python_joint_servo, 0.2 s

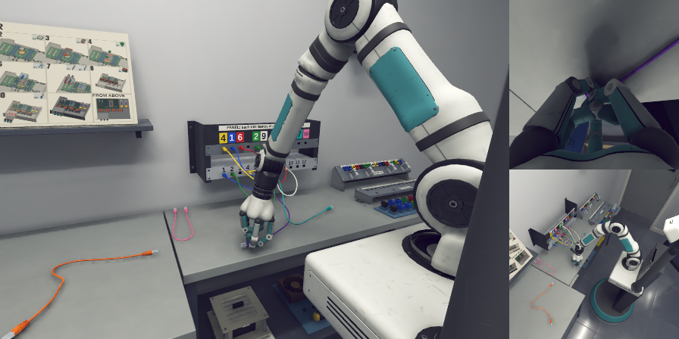R joints -13 31 118 26 28 157, 514 156 875, 3 22 -97, -97 -21 -8, 8, tips 0 0 139, -14 4 115, 5 15 140, -7 18 142, 21 7 90. Torso joints 703. Base. Camera -144 447 1308, 87 -40 -27, -41 -91 2
arm.servo_j([-0.219, 0.548, 2.064, 0.460, 0.488, 2.732])
arm.gripper.move(0.008)
arm.move_thumb(0.000, 0.000, 0.139)
arm.move_index(-0.014, 0.004, 0.115)
arm.move_middle(0.005, 0.015, 0.140)
arm.move_ring(-0.007, 0.018, 0.142)
arm.move_little(0.021, 0.007, 0.090)
torso.move(0.703)
base.move(0.000, 0.000, 0.000)

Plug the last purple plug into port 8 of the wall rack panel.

arm.servo_j([-0.214, 0.530, 2.066, 0.447, 0.504, 2.740])
arm.gripper.move(0.005)
arm.move_thumb(0.000, 0.018, 0.123)
arm.move_index(-0.019, 0.006, 0.107)
arm.move_middle(0.002, 0.003, 0.134)
arm.move_ring(-0.007, 0.009, 0.138)
arm.move_little(0.020, 0.007, 0.094)
